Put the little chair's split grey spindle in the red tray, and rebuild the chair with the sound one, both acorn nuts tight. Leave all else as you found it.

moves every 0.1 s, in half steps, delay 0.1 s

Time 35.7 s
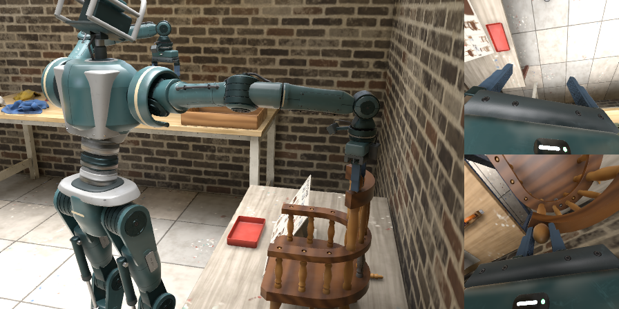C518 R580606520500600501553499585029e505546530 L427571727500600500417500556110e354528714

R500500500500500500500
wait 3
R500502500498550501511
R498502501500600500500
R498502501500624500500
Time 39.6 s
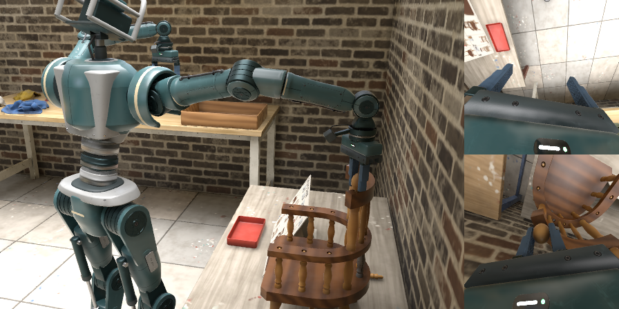C518 R579607520500600500465500594029e507539535 L427571727499600500417500556110e354528714

R500500500501380502500
R500500500500376500500
R500500500500376500500
R500500500501374502500
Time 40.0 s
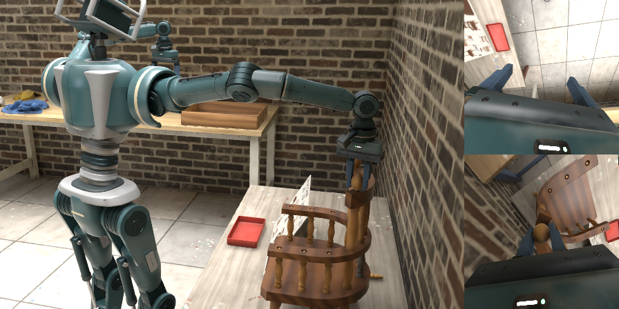C518 R579607520500600500406500533029e506540534 L427571727500600500417500556110e354528714

R502500499501374502500
R502500499500376500500
R502500499500376500500
R502500499500374500500
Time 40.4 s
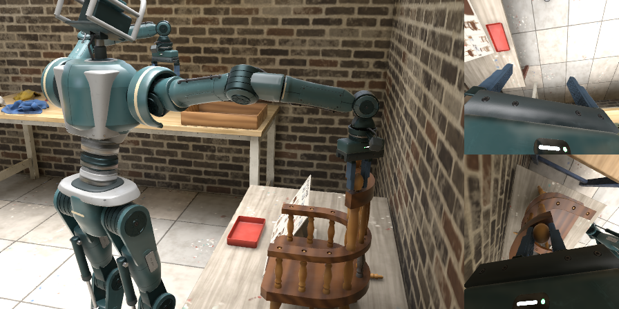C518 R579606520500600501415500447029e506542532 L427571727500600500417500556110e354528714

R502500499500374500500
R502500499500376500500
R503500500500376500500
R503500500500374500500
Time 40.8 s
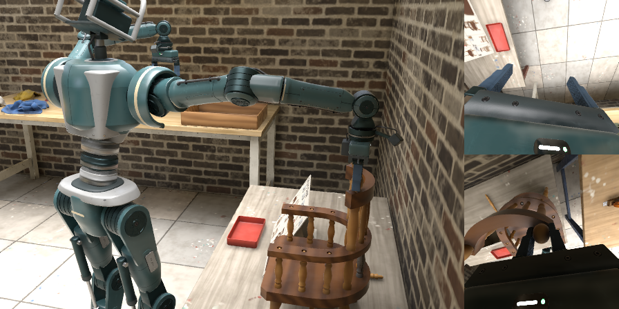C518 R579606520500600501478501402029e505542532 L427571727500600500417500556110e354528714

R503500500500374500500
R503500500500376500500
R503500500500374500500
R501500502500374500500
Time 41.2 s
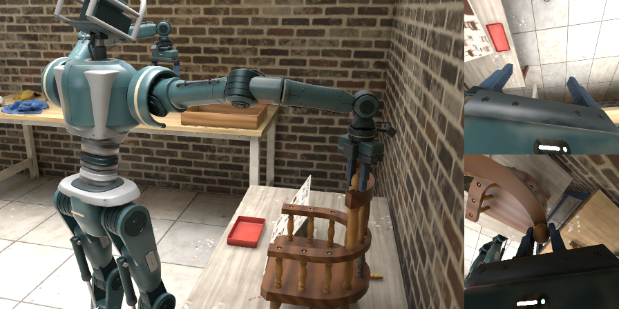C518 R579606519500600501562501422029e505544531 L427571727500600500417500556110e354528714

R501500502500376500500
R501500502500376500500
R501500502501374502500
R500500503501374502500
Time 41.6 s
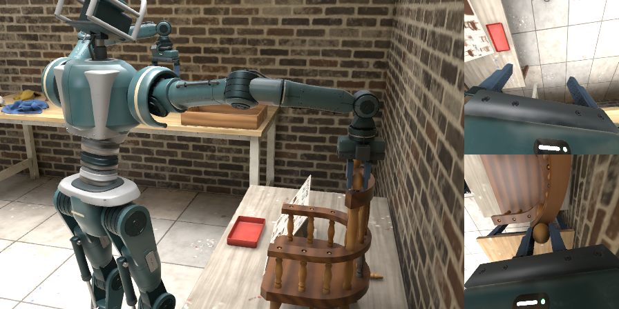C518 R579606519500600500600500500029e505544531 L427571727499600500417500556110e354528714

R500500503500374500500
R498498501500382500500
R498498501501424502500
hold
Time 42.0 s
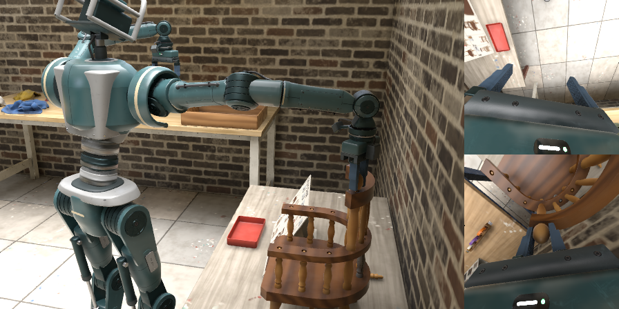C518 R580606519500600501557499582029e505545530 L427571727499600500417500556110e354528714

hold
R498500501500500500500
hold
hold
R498488501e497504497
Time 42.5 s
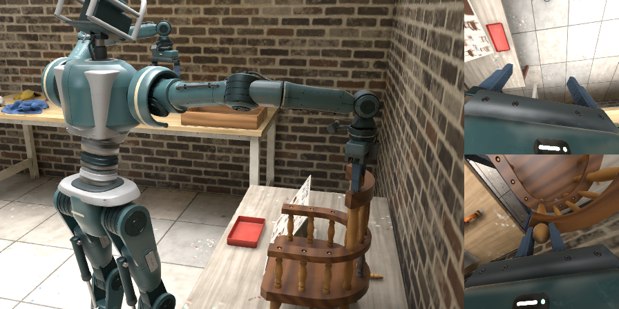C518 R580606520500600501552499585029e505545530 L427571727499600500417500556110e354528714

R497476503
R486472515
R470474529
R451482551499496498500
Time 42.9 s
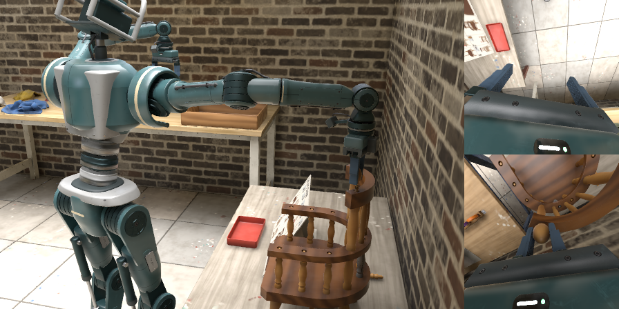C518 R578602522500600501552499585029e504544529 L427571727499600500417500556110e354528714

R433490567500492500500
R421504580500490500500
R418516586501488502500
R427544578501486502500
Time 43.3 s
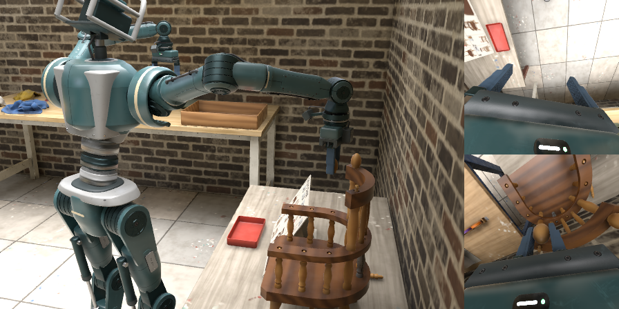C518 R564600536501600499547500588029e492533522 L427571727499600500417500556110e354528714

R444576563501486502500
R462606544500488500500
R474622528500488500500
R482628519500486500500
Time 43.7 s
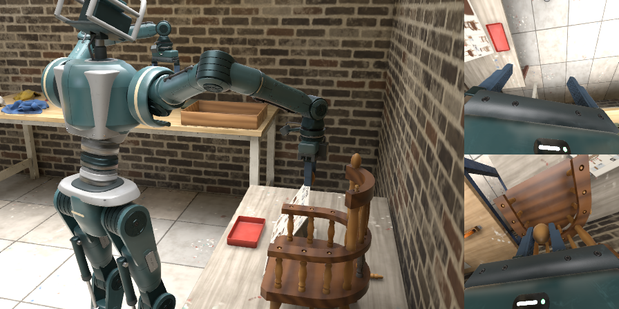C518 R552621548500600500538500593029e490533520 L427571727499600500417500556110e354528714

R485630516500486500500
R489628512500486500500
R492628509500486500500
R495628504500486500500
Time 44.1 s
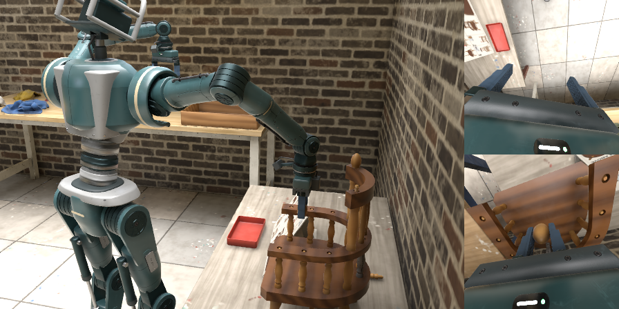C518 R550648551500600500528500596029e500543525 L427571727500600500417500556110e354528714

R498628501499486498500
R502614499499486498500
R502596499499486498500
R502566499500488500500
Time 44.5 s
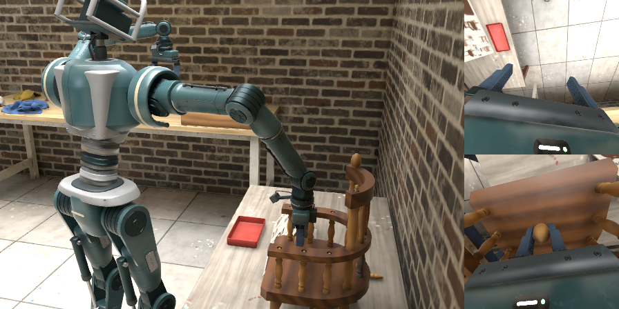C518 R550670551500600500520500598029e507553531 L427571727500600500417500556110e354528714

R500542500500488500500
R502520499502490499500
R500508500
R499502498500500500500
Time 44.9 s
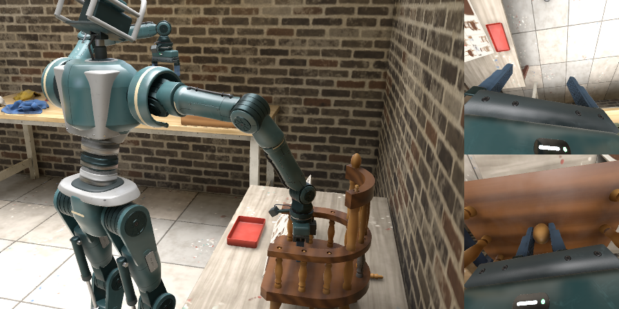C518 R550678551500600500512500599029e510560535 L427571727500600500417500556110e354528714

hold
R500500500
R500504500
R500512500
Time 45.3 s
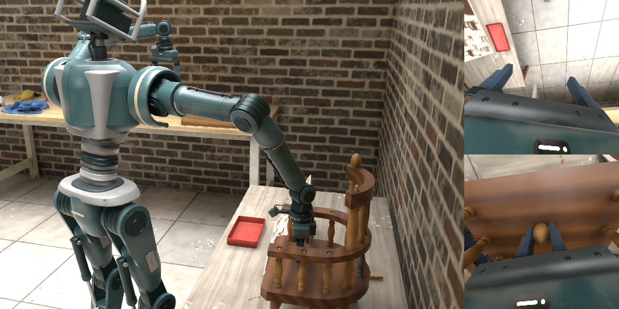C518 R550678551500600500513500599029e510561535 L427571727499600500417500556110e354528714

R500518500
R500518500501500502500
R500512500
R500504500500500500517
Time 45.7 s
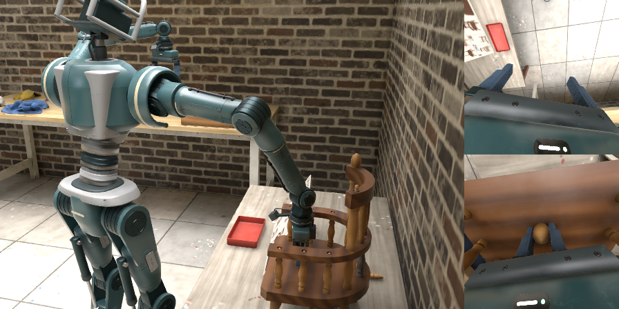C518 R549682551499600501513500599029e511563537 L427571727499600500417500556110e354528714

hold
R501500502
hold
hold
